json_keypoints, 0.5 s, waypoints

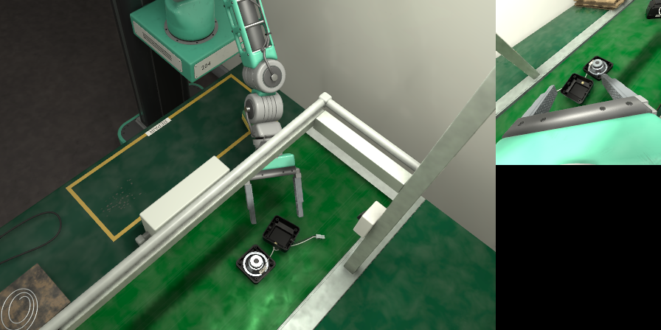R 655 -242 834, 67 -43 -60, -58 -82 -5, 104. Camera 884 -638 1767, -34 40 -85, 70 71 6
{"arm": {"points": [575.3, -190.2, 906.5, 691.2, -191.7, 837.1, 619.8, -292.9, 830.8]}}

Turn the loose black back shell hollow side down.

{"arm": {"points": [581.8, -183.4, 886.6, 698.1, -182.3, 818.0, 632.9, -287.8, 817.7]}}
